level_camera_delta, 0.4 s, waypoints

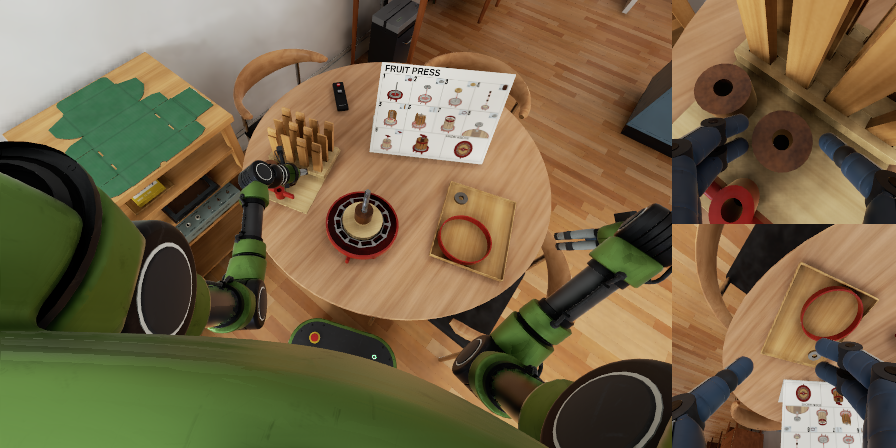R 553 619 251, -3 95 32, -100 0 -9, 55, tips 0 -36 145, 12 36 147, -12 35 147. L -166 837 586, -9 81 58, 99 1 15, 62, tips 0 40 146, 12 -39 147, -12 -39 146. Base. Camera 1619, 0 90 43, 100 0 0

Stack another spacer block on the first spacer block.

R500500500500500500501t500499500i500500500m500500500 L500515499500500500499t500500500i500499500m500500500 B500500500
